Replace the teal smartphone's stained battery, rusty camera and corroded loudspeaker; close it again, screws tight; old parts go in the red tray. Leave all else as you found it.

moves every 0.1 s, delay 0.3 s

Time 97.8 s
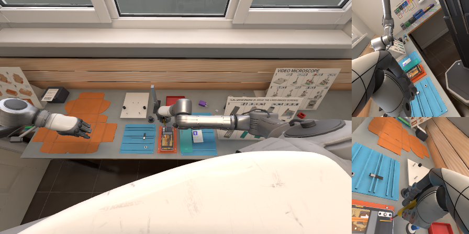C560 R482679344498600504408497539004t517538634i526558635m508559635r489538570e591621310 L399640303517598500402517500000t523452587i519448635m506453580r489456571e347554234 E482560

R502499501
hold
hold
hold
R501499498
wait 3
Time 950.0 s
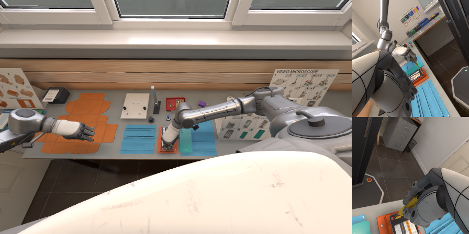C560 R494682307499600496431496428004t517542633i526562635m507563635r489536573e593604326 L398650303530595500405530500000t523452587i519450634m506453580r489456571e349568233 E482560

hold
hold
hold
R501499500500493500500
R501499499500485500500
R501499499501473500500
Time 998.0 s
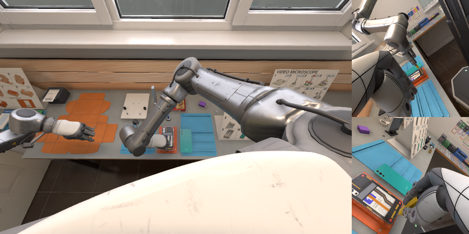C560 R481680306502600502600498509004t517542633i526562635m507562635r489536573e515585338 L399651303530595500405530500000t523452587i519450634m506453580r489456571e350568233 E482560

R498501500
R500503499
R501504500
R502504499
R502503499
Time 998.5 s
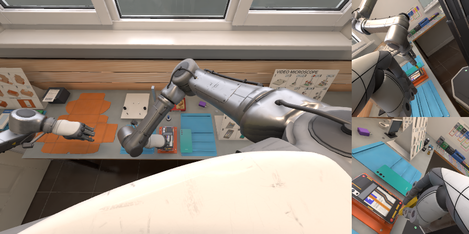C560 R480681307505600502599495509004t517542633i526562635m507562635r489536573e513585337 L399651303530595500405530500000t523452587i519450634m506453580r489456571e350568233 E482560

hold
hold
hold
hold
hold
R501501499
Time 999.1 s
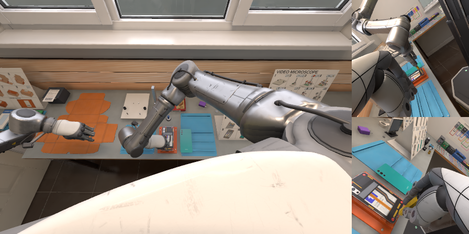C560 R480682307505600502599495509004t517542633i526562635m507562635r489536573e513586336 L399651303530595500405530500000t523452587i519450634m506453580r489456571e350568233 E482560

R501502499
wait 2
R501500500500506500500
R501501500500517500500
R502501500500531500500
R502500500500545500500
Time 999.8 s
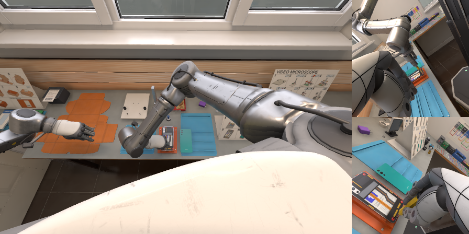C560 R480683307505600502600495508004t517542633i526562635m507562635r489536573e513587336 L399651303530595500405530500000t523452587i519450634m506453580r489456571e350569233 E482560

R502500500500553500500
R502501501500556500500
R502501501500557501500
R502501500500557501500
R502501500500557501500
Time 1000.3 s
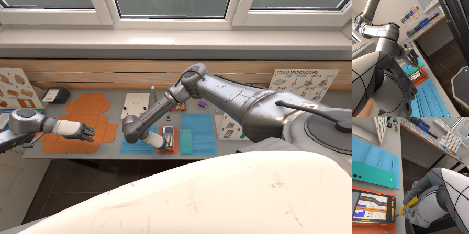C560 R480683306506600500587495450004t517542633i526562635m507562635r489536573e524591339 L399651303530595500405530500000t523452587i519450634m506453580r489456571e350569233 E482560

R502501500501557501500
R502501501501557501500
R503501500501557501500
R503502500501555501500
R503501499502551501500
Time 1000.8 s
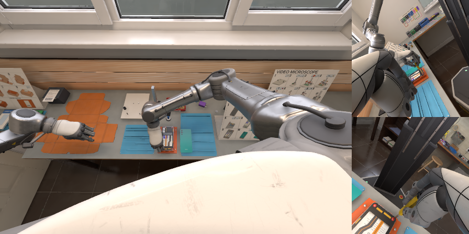C560 R479683306503600496493497400004t517542633i526562635m507562634r489536573e558599340 L399651303530595500405530500000t523452587i519450634m506453580r489456571e350569233 E482560

R502501499501543501500
R502501498501534502500
R501501499501522502500
R502501499501510501500
hold
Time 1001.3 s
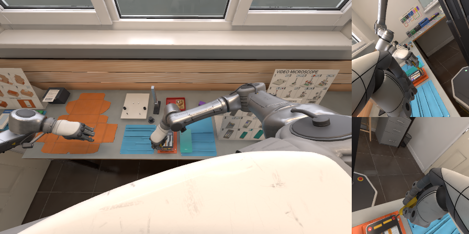C560 R479683307500600497418498442004t517542633i526562635m507562635r489536573e583610327 L398651303530595500405530500000t523452587i519450634m506453580r489456571e349569233 E482560

hold
hold
R502497500
R502494500
R501492500
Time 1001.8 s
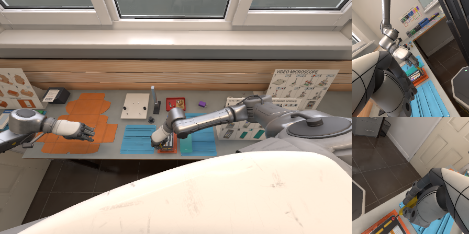C560 R479683307499600497411497454004t517542633i526562635m507562634r489536573e586613323 L398651303530595500405530500000t523452587i519450634m506453580r489456571e350569233 E482560

R501493499
R501495499
hold
hold
hold
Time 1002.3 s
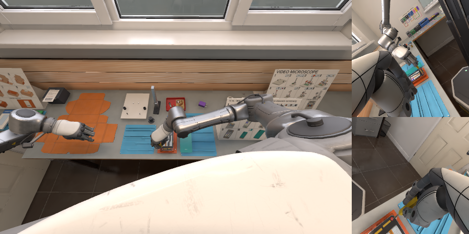C560 R479680307499600498411498454004t517542633i526562635m507562635r489536573e587612323 L398651303530595500405530500000t523452587i519450634m506453580r489456571e349569233 E482560

R501499499500494500500
R501499499500485500500
R500499500500472499500
R500499500499461499500e457466540
R501498500499454499500
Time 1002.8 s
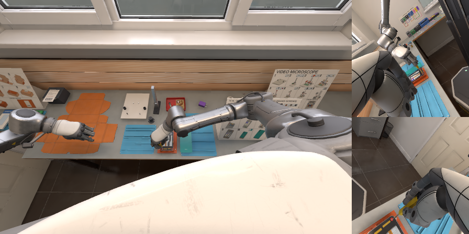C560 R479680307499600498416498446004t517542633i526562635m507562635r489536573e584609327 L398651303530595500405530500000t523452587i519450634m506453580r489456571e349569233 E482560

R501498499499450499500
R501497499499448498500
R501497498499448498500
R501498498499448498500
R501499499500448499500
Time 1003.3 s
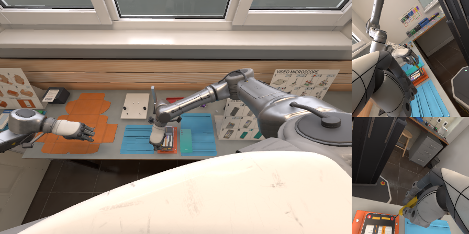C560 R480680306502600498482499402004t517542633i526562635m507562635r489536573e559595342 L398651302530595500405530500000t523452587i519450634m506453580r489456571e350568233 E482560

R501499499500448499500
R501499499501448499500e448489494
R502498499501448499500
R502498499501448499500
R502499498501451499500
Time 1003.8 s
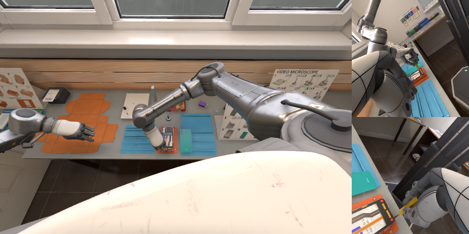C560 R480680306503600500568498427004t517542633i526562635m507562635r489536573e532590342 L399651303530595500405530500000t523452587i519450634m506453580r489456571e350568233 E482560

R502499499501455499500
R502499499501466499500
R502499499501478500500
R501499500501489500500
hold
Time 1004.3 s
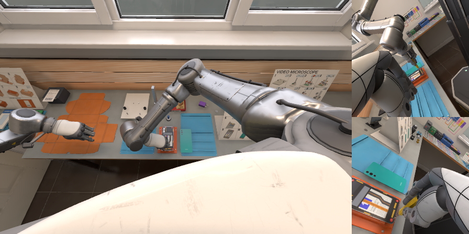C560 R480680306502600503600498499004t517542633i526562635m507562635r489536573e517586338 L399651303530595500405530500000t523452587i519450634m506453580r489456571e350568233 E482560

hold
hold
R500499499499500498500
R498500500497500496500
R498502500
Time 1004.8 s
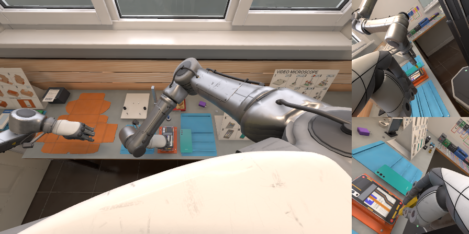C560 R480680307502600504600498508004t517542633i526562635m507562635r489536573e515585338 L399651303530595500405530500000t523452587i519450634m506453580r489456571e350568233 E482560

R500504499
R502504499
R502504500
hold
hold
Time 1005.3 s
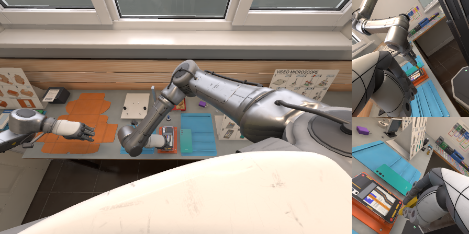C560 R480681306506600501599494508004t517542633i526562635m507562635r489536573e514586336 L399651303530595500405530500000t523452587i519450634m506453580r489456571e350568233 E482560

R501499499
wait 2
R501500500
R501501500
R501503499
R501503499
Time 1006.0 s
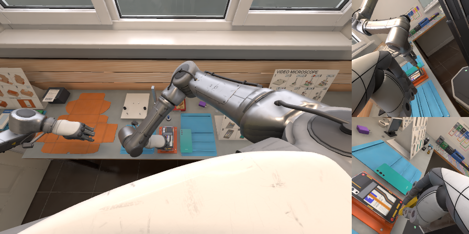C560 R480682307506600501599494508004t517542633i526562635m507562635r489536573e514587336 L399651303530595500405530500000t523452587i519450634m506453580r489456571e350568233 E482560

R501503499
R501502500500502500500
R501501500500510500500
R501501500500520501500
R502501500500532501500
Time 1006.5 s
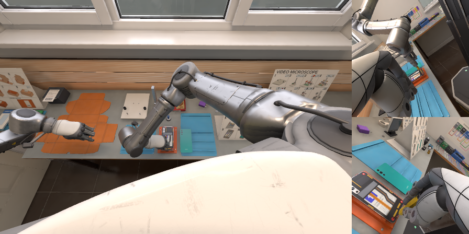C560 R479683307506600502600494507004t517542633i526562635m507562634r489536573e513587336 L399651303530595500405530500000t523452587i519450634m506453580r489456571e350569234 E482560

R502501500500542500500
R502501500500548500500
R502501500500549501500
R502501500500549501500
R502501500500548501500
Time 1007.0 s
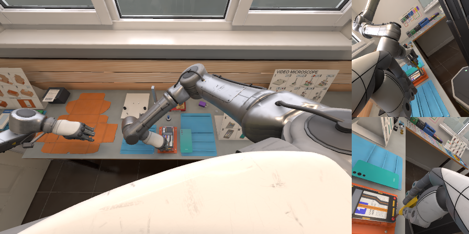C560 R480683307506600499586494450004t517542633i526562635m507562634r489536573e524591338 L399651303530595500405530500000t523452587i519450634m506453580r489456571e350568233 E482560

R502501500500548501500
R502501500501549502500
R503501500501549501500
R503501499501547501500
R502501499500539501500
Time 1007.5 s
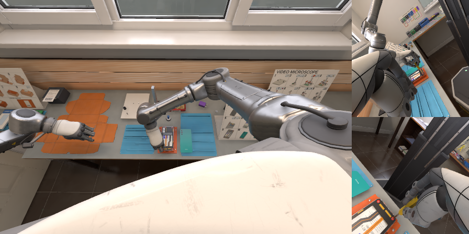C560 R479683307503600497526496403004t517542633i526562635m507562634r489536573e543596341 L399651303530595500405530500000t523452587i519450634m506453580r489456571e350568233 E482560

R502501499500529501500
R502501500500516501500
hold
hold
hold
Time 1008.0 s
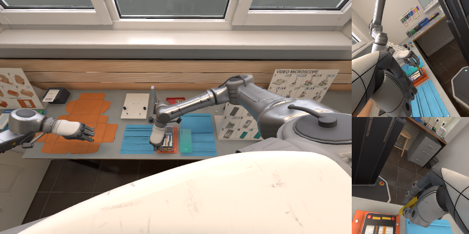C560 R479683307500600497459497409004t517542633i526562635m507562634r489536573e566601338 L398651303530595500405530500000t523452587i519450634m506453580r489456571e349569233 E482560

R501497499
R502495499
R501493499
R501492499
hold
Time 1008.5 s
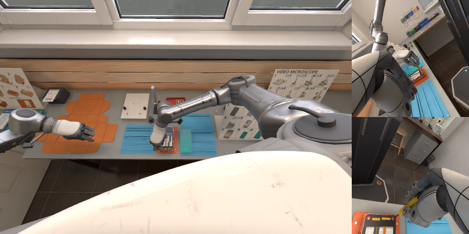C560 R479682307500600497458497409004t517542633i526562635m507562635r489536573e568601337 L398651303530595500405530500000t523452587i519450634m506453580r489456571e350569233 E482560

hold
hold
R501499500500494500500
R501499500500485500500
R501499499500472500500
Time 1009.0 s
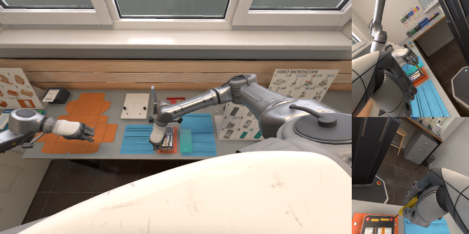C560 R479680307499600497458497409004t517542633i526562635m507562635r489536573e569600338 L398651303530595500405530500000t523452587i519450634m506453580r489456571e350568233 E482560

R501499499500460500500
R501498499500451500500
R501498499501448499500
R502499499501446499500
R502499499501446499500e444487497
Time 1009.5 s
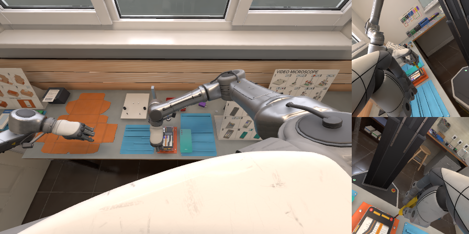C560 R479680307500600497512497401004t517542633i526562635m507562635r489536573e552596341 L398651303530595500405530500000t523452587i519450634m506453580r489456571e350568233 E482560

R502499499501446499500
R502499499501446499500
R502499499501448499500
R501498499501453499500
R501499499501464500500
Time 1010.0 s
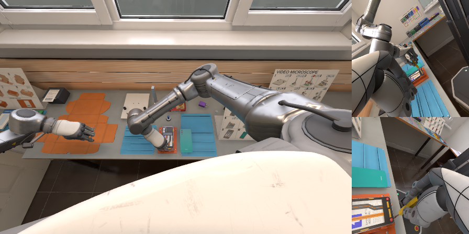C560 R480680306502600499588498453004t517542633i526562635m507562635r489536573e527591340 L399651303530595500405530500000t523452587i519450634m506453580r489456571e350568233 E482560

R502499499501476500500
R502499499501488500500
hold
hold
hold
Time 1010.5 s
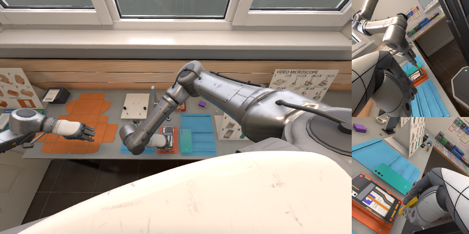C560 R480680307502600501600497507004t517542633i526562635m507562635r489536573e518588338 L399651303530595500405530500000t523452587i519450634m506453580r489456571e350569233 E482560

R500500500500500498500
R498500501500500496500
R499501501
R500503500
R502505499
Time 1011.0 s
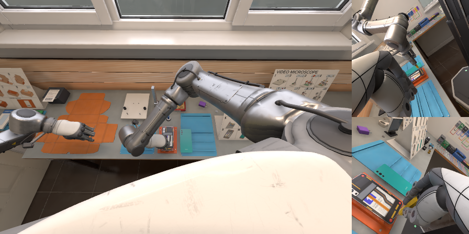C560 R480680307505600501600495509004t517542633i526562635m507562635r489536573e517587337 L399651303530595500405530500000t523452587i519450634m506453580r489456571e350569233 E482560

R502504499
R501502500
hold
hold
hold
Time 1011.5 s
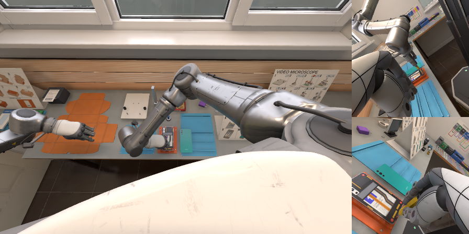C560 R480682307506600501599494509004t517542633i526562635m507562635r489536573e515589336 L399651303530595500405530500000t523452587i519450634m506453580r489456571e350569233 E482560

R501500499
hold
R501501499
R501503499
R502503499
hold
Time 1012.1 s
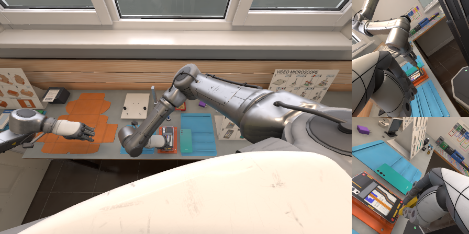C560 R480683307506600501599494509004t517542633i526562635m507562634r489536573e515589336 L399651303530595500405530500000t523452587i519450634m506453580r489456571e350569233 E482560

R502502499500506500500
R501501500500517500500
R501501500500531500500
R502502500500544501500
R502501500500552501500
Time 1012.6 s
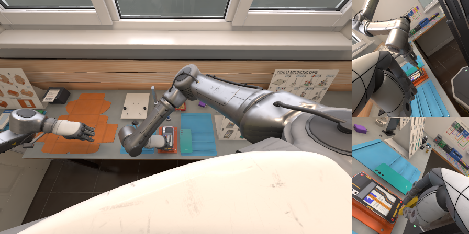C560 R480683307506600501600494498004t517542633i526562635m507562634r489536573e516590336 L399651303530595500405530500000t523452587i519450634m506453580r489456571e350569234 E482560

R502501500500556501500
R502501500500556501500
R502501500500556502500
R502501500500550502500
R503501500500540501500
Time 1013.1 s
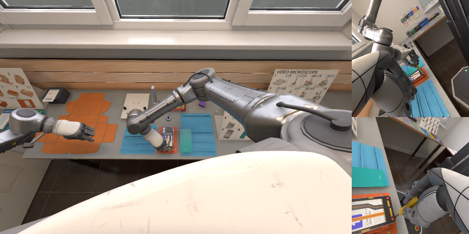C560 R479683307504600497561495421004t517542633i526562635m507562634r489536573e535596339 L399651303530595500405530500000t523452587i519450634m506453580r489456571e350569233 E482560

R502501499500526501500
R501501499500512501500
hold
hold
hold
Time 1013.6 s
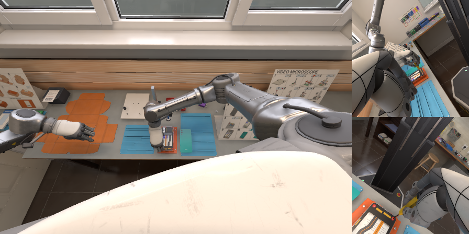C560 R479683307501600496505496400004t517542633i526562635m507562634r489536573e553600339 L398651303530595500405530500000t523452587i519450634m506453580r489456571e349569233 E482560

R502497499
R502495499
R501493499
R501492499
hold
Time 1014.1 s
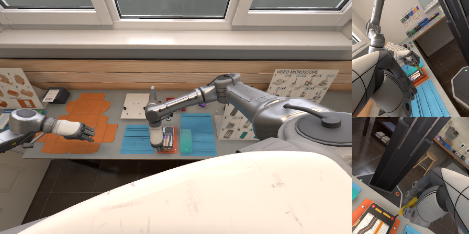C560 R479682307501600496505496400004t517542633i526562635m507562635r489536573e554600339 L398651303530595500405530500000t523452587i519450634m506453580r489456571e350569233 E482560

R501497500
hold
hold
R501499499500493500500
R501499499500485500500
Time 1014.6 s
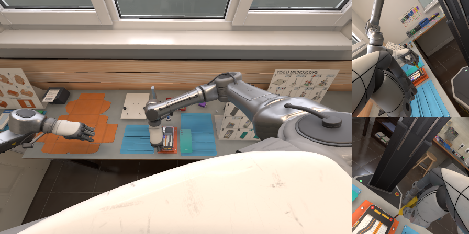C560 R479680307501600496505496400004t517542633i526562635m507562635r489536573e555599340 L398651303530595500405530500000t523452587i519450634m506453580r489456571e350569233 E482560

R501500499500472500500
R502500498501461500500
R501499498501453500500
R502499498501450500500
R502499498501448500500e454487496
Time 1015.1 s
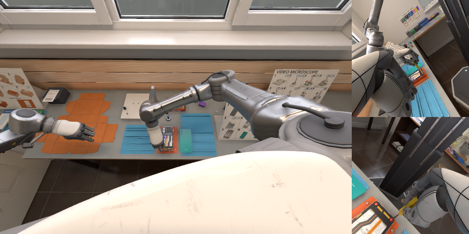C560 R479680307501600497541496409004t517542633i526562635m507562635r489536573e544597340 L398651302530595500405530500000t523452587i519450634m506453580r489456571e350569233 E482560

R502499499502448500500
R502499499502452500500
R502499498502457499500
R502499499501469499500
R502500499501481500500
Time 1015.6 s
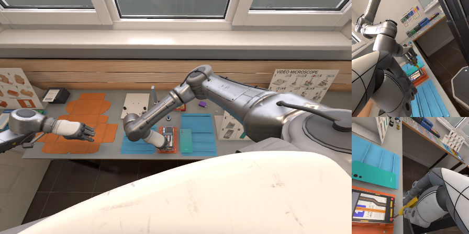C560 R480680306502600500597498476004t517542633i526562635m507562634r489536573e524591338 L399651303530595500405530500000t523452587i519450634m506453580r489456571e350568233 E482560

R502500499501491500500
hold
hold
hold
R500499500500500499500
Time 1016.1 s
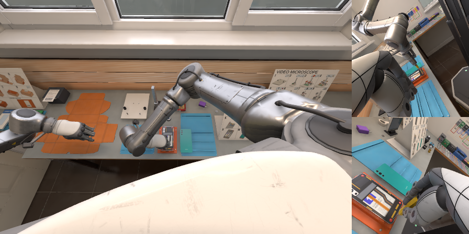C560 R480680306502600502600497508004t517542633i526562635m507562635r489536573e519589337 L399651303530595500405530500000t523452587i519450634m506453580r489456571e350569233 E482560

R498500501499500497500
R498501501
R500503500500500499500
R502504499
R502504499
hold
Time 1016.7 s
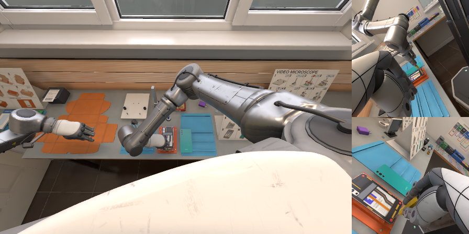C560 R480680307505600501599495508004t517542633i526562635m507562634r489536573e517589336 L399651303530595500405530500000t523452587i519450634m506453580r489456571e350569233 E482560

R501501499
hold
hold
hold
hold
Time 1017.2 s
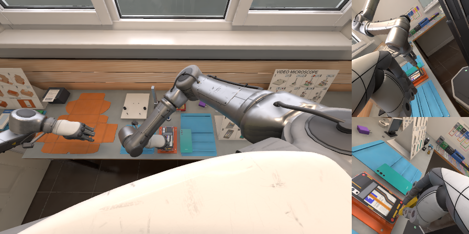C560 R480682307506600501599494509004t517542633i526562635m507562634r489536573e516590336 L399651303530595500405530500000t523452587i519450634m506453580r489456571e350568233 E482560

R501500499
R501502499
R501503499
R501503500
R501502500500502500500
R501501499500511501500
R502501499500523501500
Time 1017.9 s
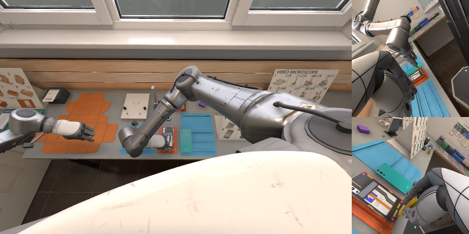C560 R480683307506600502599494509004t517542633i526562635m507562634r489536573e516591335 L399651303530595500405530500000t523452587i519450634m506453580r489456571e350569233 E482560

R502501500500538500500
R502501501500549500500
R502501500500555501500
R502501500500556501500
R502501500500556501500
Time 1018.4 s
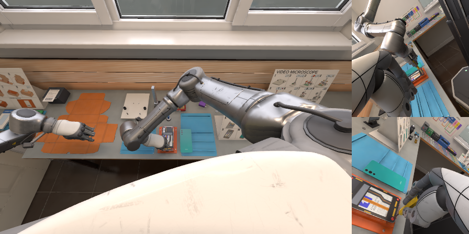C560 R480683307506600500595494469004t517542633i526562635m507562634r489536573e525595337 L399651303530595500405530500000t523452587i519450634m506453580r489456571e350569233 E482560

R502501500501554501500
R502500500501545501500
R502501500500533501500
R502501500500518501500
R502501500500507501500
